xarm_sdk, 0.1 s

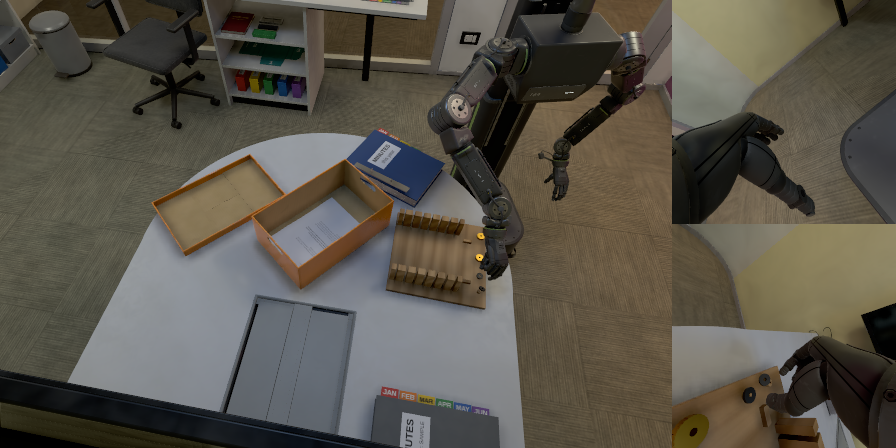R 638 -313 819, 18 -30 -94, 96 28 9, 17, tips 13 19 105, 13 60 106, 6 36 63, -8 34 56, -18 33 50. L 106 245 502, 0 0 -100, -100 0 0, 81, tips 13 10 103, 18 -89 104, 3 -90 105, -11 -90 102, -24 -88 86. Base. Camera 1180 -836 1914, -57 7 -82, 10 100 1
right.set_servo_cartesian([638.0, -312.8, 819.5, 174.3, 19.7, 104.1])
right.set_gripper_position(177)
right.move_thumb(12.9, 18.8, 104.6)
right.move_index(13.0, 59.9, 105.7)
right.move_middle(5.7, 36.5, 62.8)
right.move_ring(-8.4, 34.2, 55.7)
right.move_little(-17.9, 33.0, 49.9)
left.set_servo_cartesian([106.5, 244.9, 501.9, 180.0, -0.1, -90.2])
left.set_gripper_position(850)
left.move_thumb(12.6, 10.3, 103.3)
left.move_index(17.7, -89.1, 104.2)
left.move_middle(3.4, -89.6, 105.2)
left.move_ring(-10.5, -90.1, 102.1)
left.move_little(-23.7, -87.9, 85.7)
base.move(0.0, 0.0, 0.0)

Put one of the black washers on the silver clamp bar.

right.set_servo_cartesian([648.2, -304.6, 815.0, 175.2, 24.6, 116.0])
right.set_gripper_position(180)
right.move_thumb(12.9, 18.6, 104.6)
right.move_index(13.0, 59.3, 105.4)
right.move_middle(5.7, 36.4, 62.9)
right.move_ring(-8.5, 34.3, 55.8)
right.move_little(-17.6, 32.3, 50.5)
left.set_servo_cartesian([106.6, 244.8, 501.7, 180.0, -0.1, -90.2])
base.move(0.0, -0.1, 0.0)
